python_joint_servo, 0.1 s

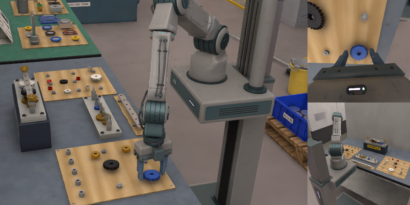R joints -38 52 15 100 -24 31 -31, 402 395 24, 0 0 -100, -99 -17 0, 68. Torso joints 580. Base. Camera 768 1485 870, -28 -84 -46, -96 29 5
arm.servo_j([-0.661, 0.910, 0.269, 1.743, -0.425, 0.547, -0.544])
arm.gripper.move(0.068)
torso.move(0.580)
base.move(0.000, 0.000, 0.000)

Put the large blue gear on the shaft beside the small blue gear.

arm.servo_j([-0.661, 0.911, 0.269, 1.742, -0.425, 0.547, -0.544])
arm.gripper.move(0.028)
